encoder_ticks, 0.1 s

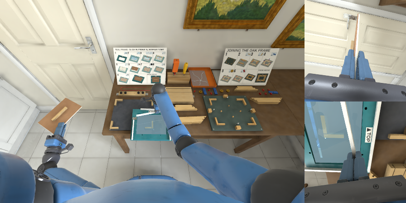R joints -21 26 74 0 -100 99, 558 -32 92, 1 0 -100, 98 20 1, 6. L joints 67 -10 96 92 -62 -4, 414 502 180, 100 9 -1, -1 -1 -100, 10. Torso joints 711. Base. Head 0 55. Camera 102 0 856, 57 0 -82, 0 -100 0
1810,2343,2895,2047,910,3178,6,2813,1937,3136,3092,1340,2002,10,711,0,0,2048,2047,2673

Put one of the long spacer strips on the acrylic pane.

1811,2336,2846,2049,964,3161,0,2813,1937,3135,3095,1340,1999,0,711,0,0,2048,2046,2674
